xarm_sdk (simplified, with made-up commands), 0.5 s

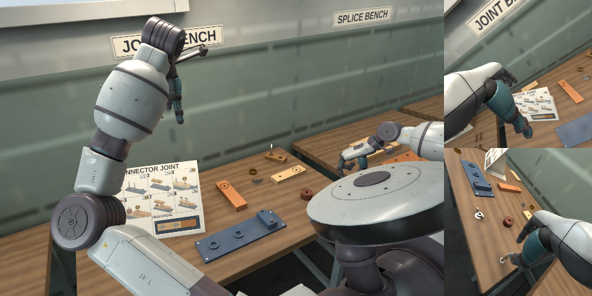R 584 -524 985, 0 1 -100, 77 63 0, 18, tips 22 31 153, 23 85 155, 9 54 93. L 720 182 1407, 0 0 -100, -100 0 0, 119, tips 21 14 152, 30 -130 154, 6 -130 154. Base. Camera -76 387 1702, 80 -37 -48, -45 -89 -7
right.set_servo_cartesian([584.2, -524.4, 985.1, 179.7, -0.4, 129.4])
right.set_gripper_position(132)
right.move_thumb(21.6, 30.9, 153.4)
right.move_index(22.7, 85.3, 154.8)
right.move_middle(8.6, 54.3, 92.7)
left.set_servo_cartesian([719.7, 182.4, 1407.3, 179.8, -0.1, -90.0])
left.set_gripper_position(850)
left.move_thumb(21.5, 13.6, 151.9)
left.move_index(29.9, -129.6, 153.6)
left.move_middle(5.8, -130.1, 154.5)
base.move(0.0, 0.0, 0.0)

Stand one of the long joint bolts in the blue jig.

right.set_servo_cartesian([576.1, -530.2, 946.5, 180.2, -0.1, 129.3])
right.set_gripper_position(92)
right.move_thumb(20.6, 33.2, 153.2)
right.move_index(22.8, 82.4, 154.7)
right.move_middle(8.7, 55.1, 93.1)
left.set_servo_cartesian([719.3, 182.4, 1407.4, 179.8, -0.1, -90.0])
base.move(0.0, 0.2, 0.0)
